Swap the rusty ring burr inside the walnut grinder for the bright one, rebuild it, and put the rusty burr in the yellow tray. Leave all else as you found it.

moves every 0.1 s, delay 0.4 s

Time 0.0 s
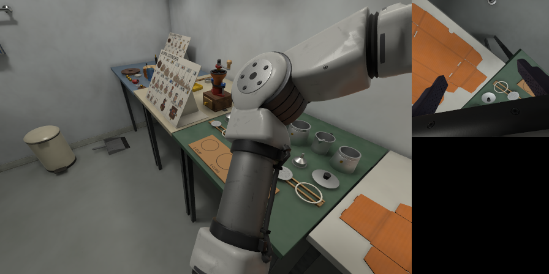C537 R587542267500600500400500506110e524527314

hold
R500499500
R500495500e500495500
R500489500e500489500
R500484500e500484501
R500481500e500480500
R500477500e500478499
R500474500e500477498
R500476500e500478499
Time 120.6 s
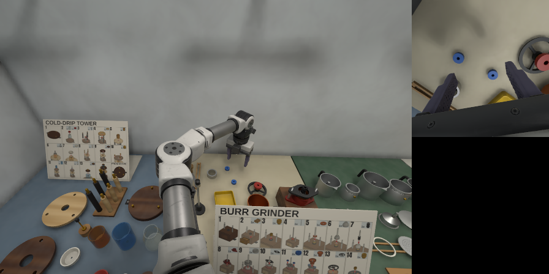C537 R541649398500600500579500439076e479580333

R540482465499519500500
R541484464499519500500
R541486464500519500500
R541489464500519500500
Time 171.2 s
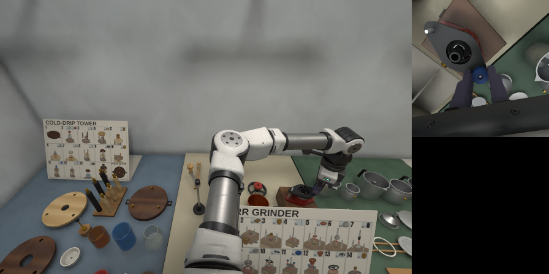C537 R603640353500600500572500570024e515575334

R499500500500556501500
R499500500500556501500
R499500500501555501500
R499500500501555501500
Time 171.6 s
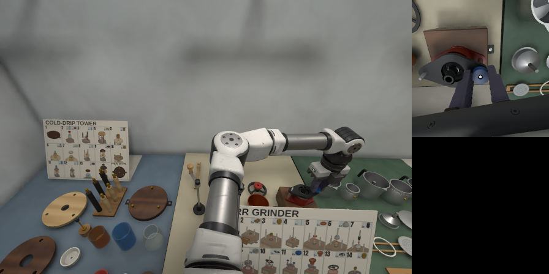C537 R603640353500600500600500494024e515576334

R499500500500556501500
R499500500500556501500
R499500500501555501500
R499500500501555501500
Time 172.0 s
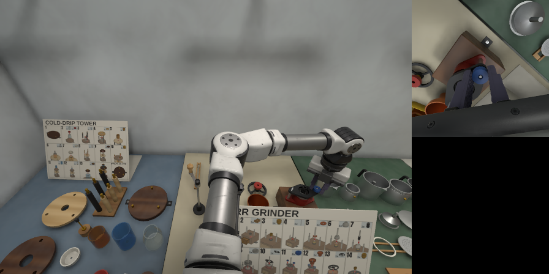C537 R603640353501600500563499422024e515576334

R499500500501556501500
R499500500501556501500
R499500500501556501500
R499500501501556501500
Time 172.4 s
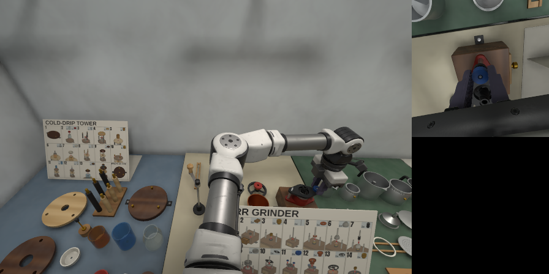C537 R603640353501600499484499401024e515577334

R499500501501555501500
R499500501500555500500
R499500501500556501500
R499500501501556501500
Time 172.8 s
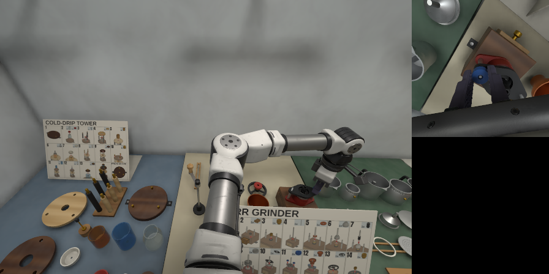C537 R603640353500600500416500446024e515577334

R499500501501555500500e501504501
R499500501501555501500
R500500501501555501500
R500500501501552501510
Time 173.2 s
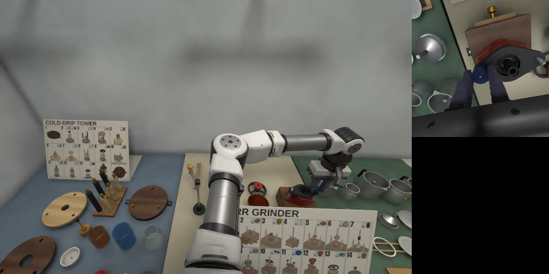C537 R603640353500600500403500526024e515578334

R500500501501533501507
hold
hold
R500500500501500500500
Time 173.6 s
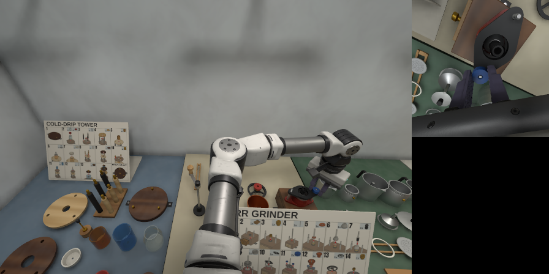C537 R603642353500600499452501588024e515580335

hold
R500500500500500500500
hold
hold
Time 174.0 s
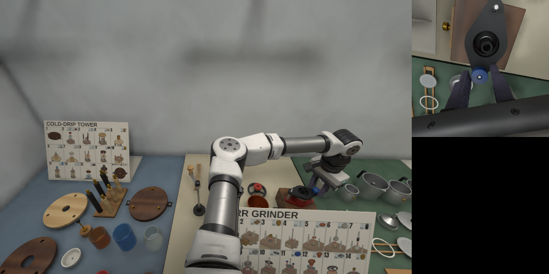C537 R603642353500600500462500592031e515580334

hold
R500500499500477500500
R500500500500454500500
R500500500500445499500
R500500500500444499500
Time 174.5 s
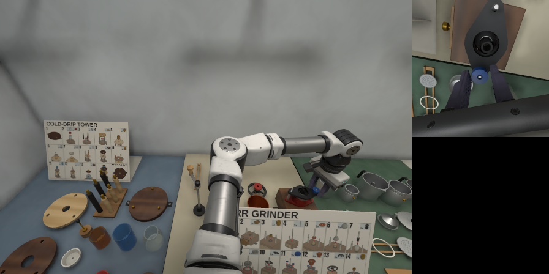C537 R603642353500600500462500592031e515580334

R500500500499444500500
R500500500499445500500
R500500500500445499500
R500500500500444499500
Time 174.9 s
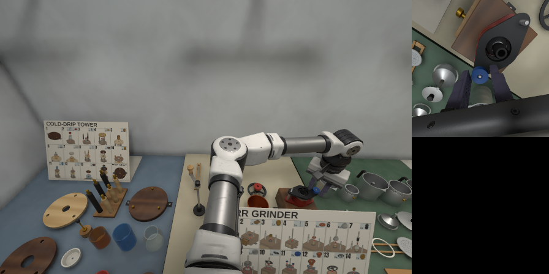C537 R603642353500600500414500550031e515580334

R500500500500444500500e501503500
R500500500500445500500
R500501500500445499500
R500500500500444499500
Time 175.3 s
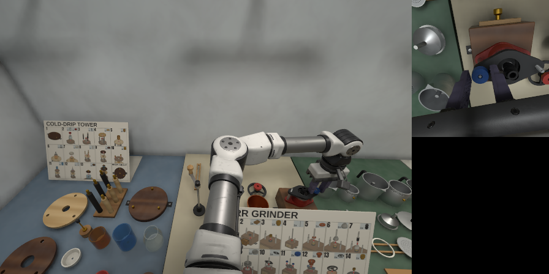C537 R603642353500600500405500470031e515579334

R500500500500444500500
R500500500500445500500
R500500500500445499500
R500500500500444499500
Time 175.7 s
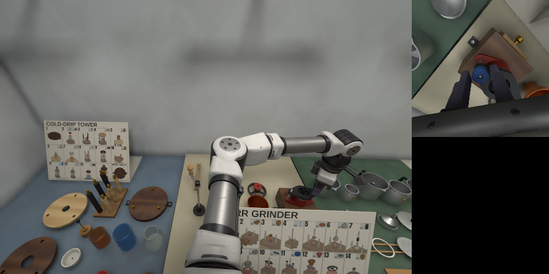C537 R603642353500600500458500409031e515580334

R500500500500444499500
R500500500500445500500
R500500500500445500500
R500500500500444499500e499501500
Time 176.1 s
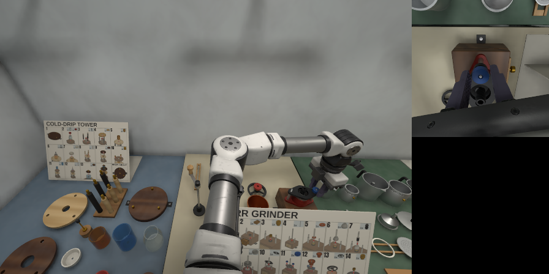C537 R603642353500600500540500408031e515579334

R500500500500444499500
R500499500500445499500
R500499500500445500500
R500500500499444500500
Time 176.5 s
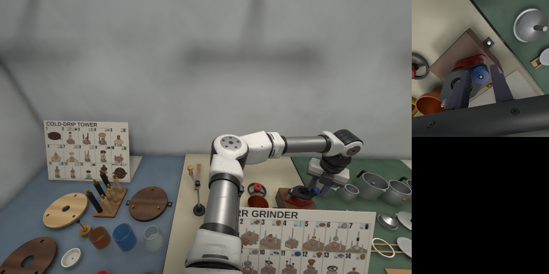C537 R603642353500600500595500468031e515578334

R500500500500444499500e500502501
R500500500500448499500
R500501500500468500500
R500502500500489500500
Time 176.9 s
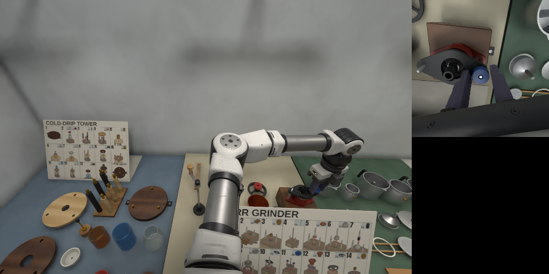C537 R603641353500600500587500548031e515577334

hold
R500499500500500500469
hold
hold
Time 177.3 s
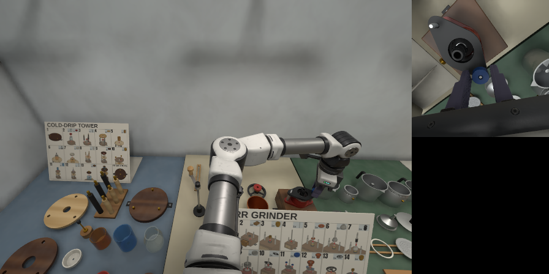C537 R603644353500600500545500589031e515580335

hold
R500500500500504500500
R500500500500523500500
R500500500500544501500
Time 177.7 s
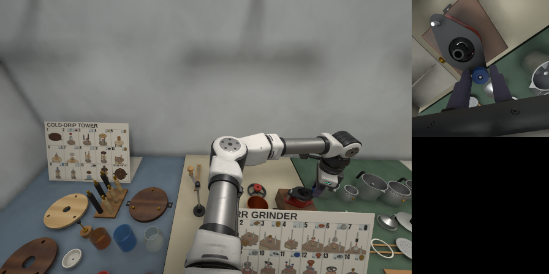C537 R603643353500600500544500590024e515580334

R500500500500554501500
R500500500500555501500
R500500500500555500500
R500500500500556500500
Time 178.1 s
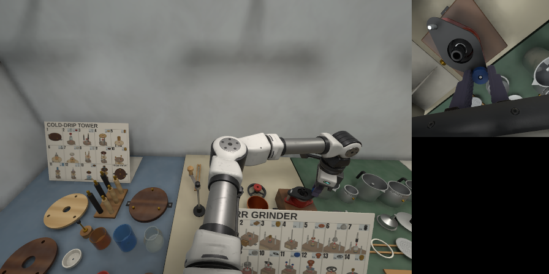C537 R603643353500600500564500577024e515580334

R500500499500556501500
R499500499500556501500e500504500
R499500500500556501500
R499500500500555501500
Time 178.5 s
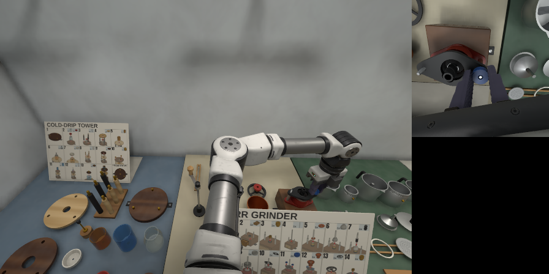C537 R603643353500600500600500505024e515580334

R499500500500555501500
R499500500500556501500
R499500500501556501500
R499500500501555501500
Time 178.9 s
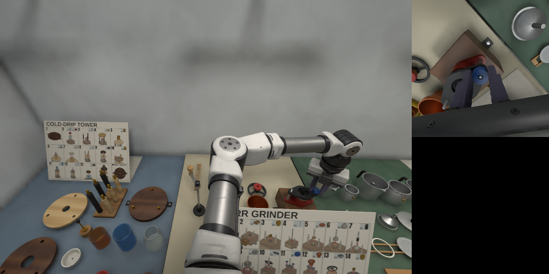C537 R603642353500600500570500429023e515579334

R499500500501555501500
R499500500500556501500
R499500500500556501500
R500500500500555501500
